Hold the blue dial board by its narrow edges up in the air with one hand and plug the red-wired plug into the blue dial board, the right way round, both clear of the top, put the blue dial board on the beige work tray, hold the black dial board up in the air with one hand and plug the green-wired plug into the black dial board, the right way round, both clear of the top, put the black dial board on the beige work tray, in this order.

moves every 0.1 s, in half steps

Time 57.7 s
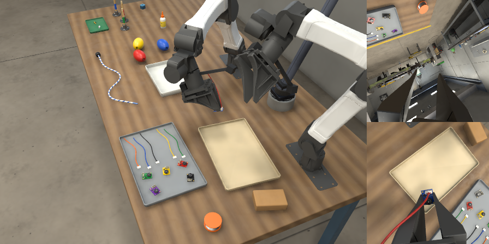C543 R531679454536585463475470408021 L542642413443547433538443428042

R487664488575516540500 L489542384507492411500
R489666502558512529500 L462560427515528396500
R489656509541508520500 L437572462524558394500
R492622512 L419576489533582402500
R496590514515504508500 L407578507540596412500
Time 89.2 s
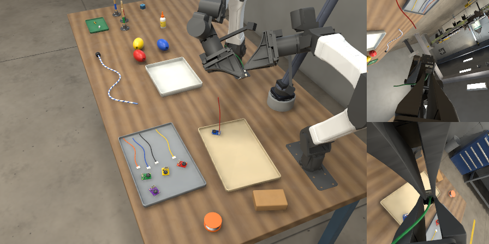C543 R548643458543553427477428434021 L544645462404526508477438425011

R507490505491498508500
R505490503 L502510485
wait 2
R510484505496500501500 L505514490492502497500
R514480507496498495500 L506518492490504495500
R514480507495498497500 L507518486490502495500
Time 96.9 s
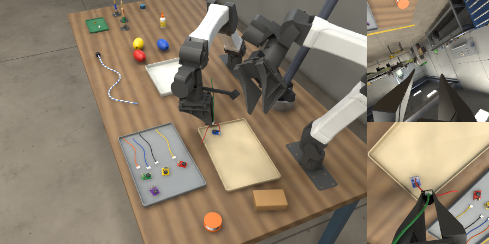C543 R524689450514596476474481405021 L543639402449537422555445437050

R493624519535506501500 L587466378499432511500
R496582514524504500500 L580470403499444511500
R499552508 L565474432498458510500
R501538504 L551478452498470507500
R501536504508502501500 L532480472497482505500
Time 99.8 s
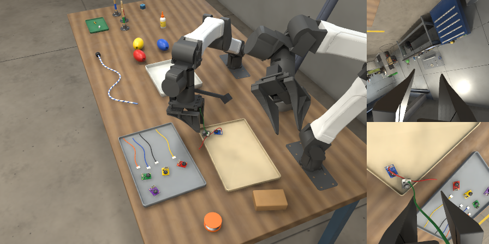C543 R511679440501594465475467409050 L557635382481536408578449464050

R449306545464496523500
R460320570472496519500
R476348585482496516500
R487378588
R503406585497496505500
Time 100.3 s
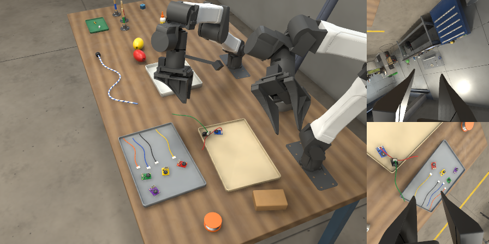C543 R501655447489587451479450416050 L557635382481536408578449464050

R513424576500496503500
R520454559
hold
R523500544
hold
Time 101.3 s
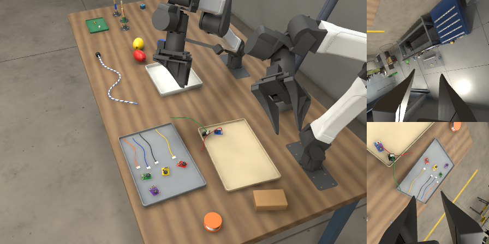C543 R500647451485584447482445418050 L557635382481536408578449464050

hold
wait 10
R526524520512498484490
R530550501513498478500
R543574497516496467500
R553592496520496459500
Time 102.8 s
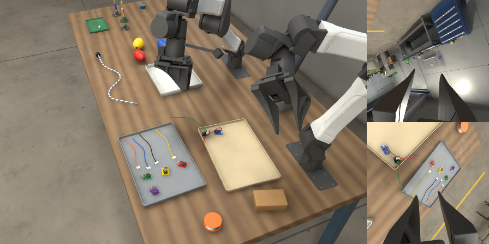C543 R503654451493587452479452415040 L557635382481536408578449464050

R555596497520498453500
R557602495523498450500
R558614497526500448500
R560630498532502445500
R560644511538502446500
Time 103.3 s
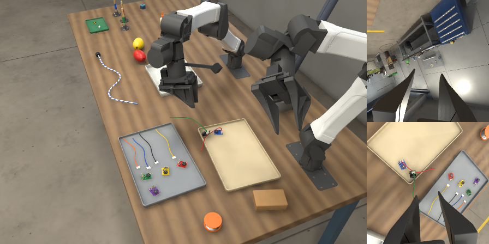C543 R510671451515592463471469410040 L557635382481536408578449464050

R554638513537502451500
R545618511531502462500
R534596505522502473500
R527574503517502480500
R521558500514502485500
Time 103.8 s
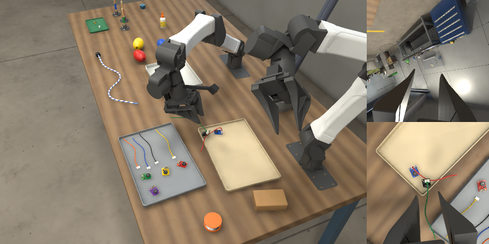C543 R515687453531592477466487407040 L557635382481536408578449464050

hold
R513534494
hold
hold
R504506486497504503496
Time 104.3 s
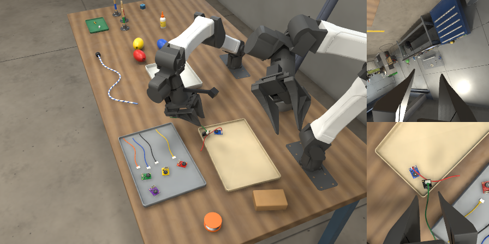C543 R516690453532592479466490406040 L557635382481536408578449464050

R500496479492506509500
R506504473489506512500
R515510471489506512500
R519510473488506513500
R520508474
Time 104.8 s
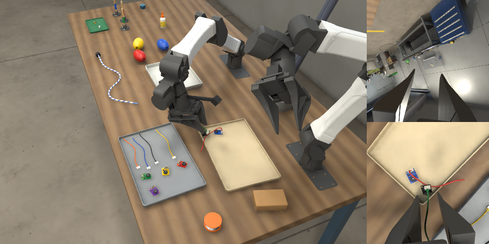C543 R519697452531593479464491407036 L557635382481536408578449464050

R516508478489506512500
R511506482491504511500
R505498485491504508500
R501492489
R499484490492502507500
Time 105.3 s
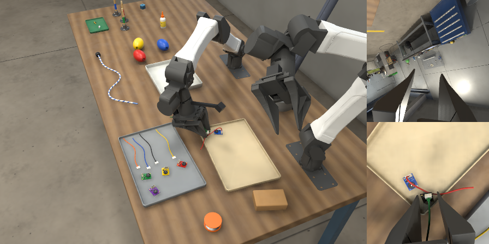C543 R521702451530593478464490407036 L557635382481536408578449464050

hold
R498474491
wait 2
R505478490495502504500
R511480488498502501500
R512480487
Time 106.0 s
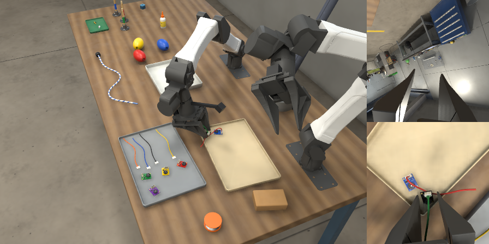C543 R522702451531593478463491407036 L557635382481536408578449464050

R511478485498502501496
hold
R505482490498502501496
hold
R502486496500502500496
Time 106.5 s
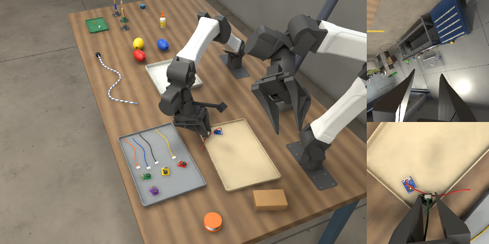C543 R522701450530593478464490407024 L557635382481536408578449464050

hold
R503486495500502500496
hold
R503488495500502500496
hold
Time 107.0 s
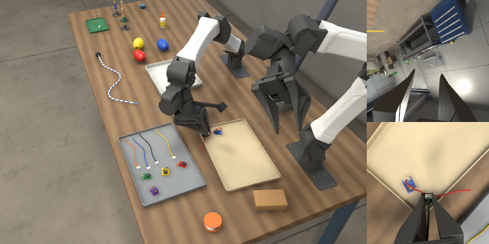C543 R522701450530593478464490407016 L557635382481536408578449464050

R502488496500502500496
hold
R502488496500502500497
hold
R503488495498502501497
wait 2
R498492504502500499500
R494488511503498497500
R486448512497498500500
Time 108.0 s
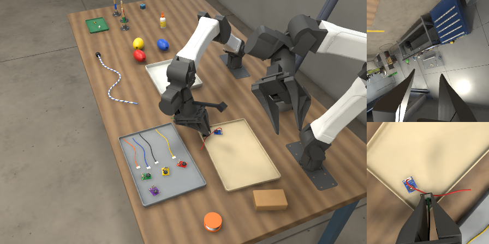C543 R522700450531593478463490407012 L557635382481536408578449464050

R481402506490496504500
R476374503484496506500
R474358504478498509500
R478356509477498510500
R486358515477498510500
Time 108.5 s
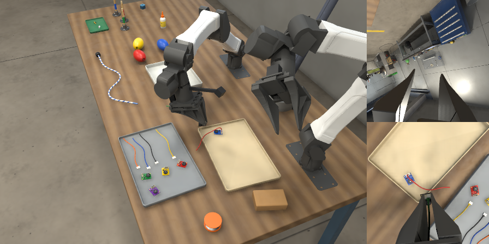C543 R517685450526592471464481409012 L557635382481536408578449464050

R493354514475498511500
R498352513472498514500
R503354516472498514500
R506362519472498514500
R506374519475498511500
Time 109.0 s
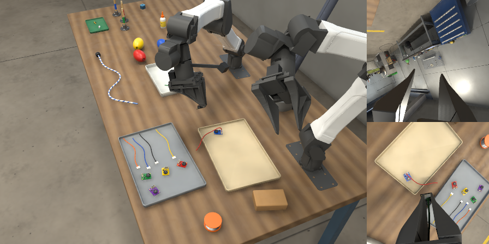C543 R516667450519590460466468411012 L557635382481536408578449464050

R509390519477498510500
R507410517481496509500
R509426519
R506442516488496505500
R505452514
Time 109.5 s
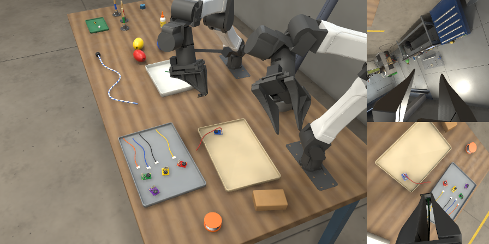C543 R517655451515587453468459414012 L557635382481536408578449464050

hold
R505466514493498501500
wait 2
R505508496499492511500 L514492488498492501500
R507548481506484522500 L520498480500486500500
R525570468510472536500 L538498464500474500500
R543586455512462550500 L555500454500464500500
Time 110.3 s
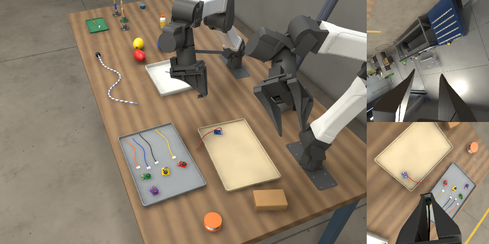C543 R518657450513588455473459413012 L559635380486535407580449469050

R569598445516450561500 L563500450500460500500
R582614444519442564500 L564500455500462500500
R586626449521440567500 L552500465501470502500
R584630456520440565500 L537500475501478502500
R579632463522444561500 L522500486
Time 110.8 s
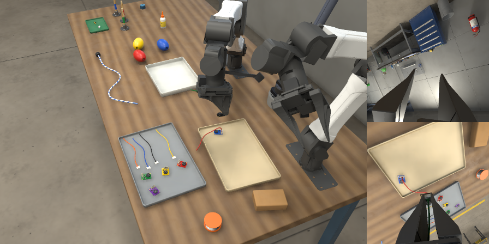C543 R537672441497593464516465408012 L570635372509535407585449489050

R576630468520448557500
R564630476521456545500
R550630488522464537500
R530620495521474527500
R516606500519484518500
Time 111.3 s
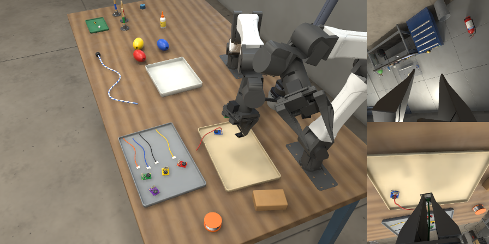C543 R552689437485595472545481413012 L572635371511535407585448491050

R503588500516490512500
R496570501514494509500
R494554502
hold
hold
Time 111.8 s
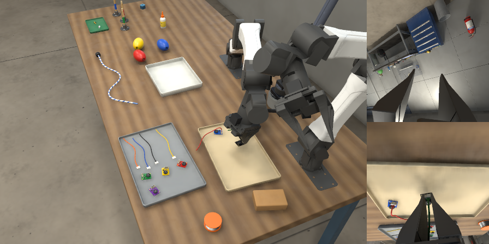C543 R553700438482596479549490413012 L572635371511535407585448491050

hold
R498504491495496494500
R499488487488496486500
R499488487487496485500
R501488492
R495480488
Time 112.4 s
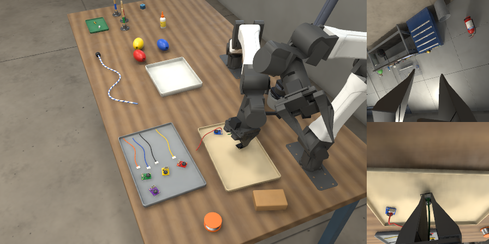C543 R553703438486597479549489414012 L572635371511535407585448491050

R495478488486498496500
R497482487
R498486489
R498488489
R496490490
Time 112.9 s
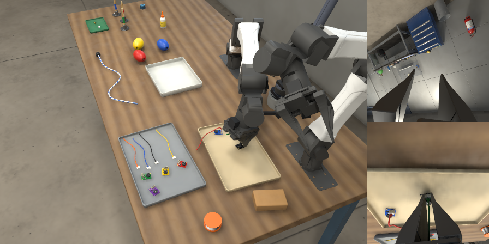C543 R553703438487596477549486414012 L572635371511535407585448491050

hold
R496490490493498498500
hold
hold
R498480491493498498494
R499472493493500501522
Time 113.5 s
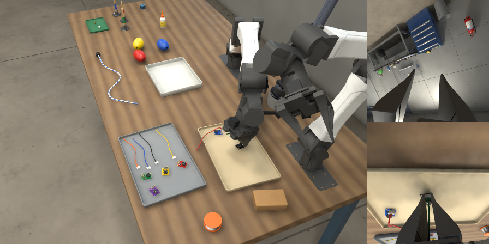C543 R553703438487596477549486414012 L572635371511535407585448491050

R499470493
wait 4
R500474494
R502480506501502502500
R506478516507502502500
R512430519504504502500
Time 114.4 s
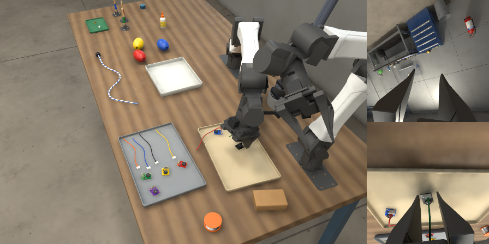C543 R554703439487597478549487414034 L572635371511535407585448491050

R516376518494504502516
R520342517487504503500
R527326522481502503500
R524314524474502501500
R514308525469504501500
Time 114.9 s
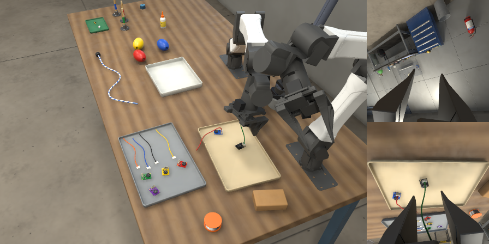C543 R557684439486595472549482415050 L572635371511535407585448491050

R476320527469512501500
R437342529472520501500
R400372535477528501500
R371402541483534502500
R355420547487540501500
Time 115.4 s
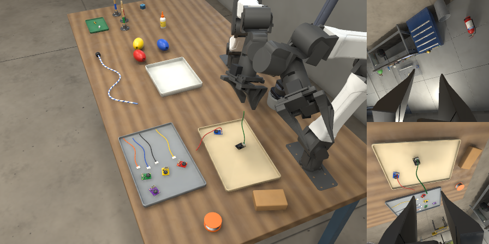C543 R547660442483589458542468415050 L572635371511535407585448491050

R357430549489540502500
R365448552493538501500
R372462557496536501500
R370460561496538501500
R371454568494538502500
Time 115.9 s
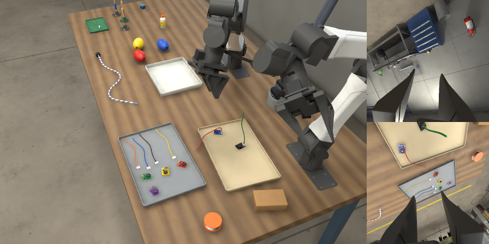C543 R521655449473588460522466409050 L572635371511535407585448491050

R378454573494538502500
R388454572494536502500
R405448568493532504500
R425448560491526505500
R446454550493520504500
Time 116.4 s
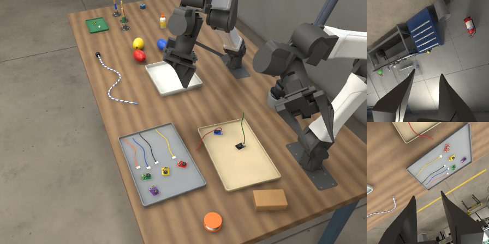C543 R499652459465587466504465406050 L572635371511535407585448491050

R467464545494516502500
R484470533
hold
hold
R499480517
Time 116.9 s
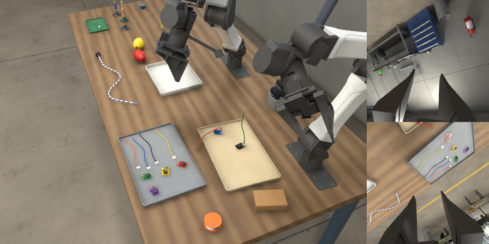C543 R495650463463587467499464407050 L572635371511535407585448491050

hold
hold
hold
R498476513
hold
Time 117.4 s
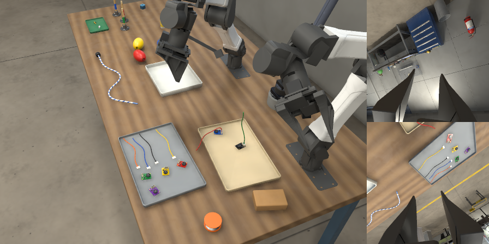C543 R495651463463587467499465406050 L572635371511535407585448491050

hold
hold
hold
hold
